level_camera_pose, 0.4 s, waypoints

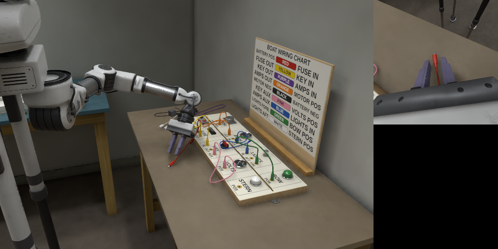R -59 649 1105, -34 76 -55, -85 0 53, 23. Base. Camera 700, 0 43 90, 100 1 0
R485662526466576445415500553023 B500500500

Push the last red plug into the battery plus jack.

R484672522463576446417500556023
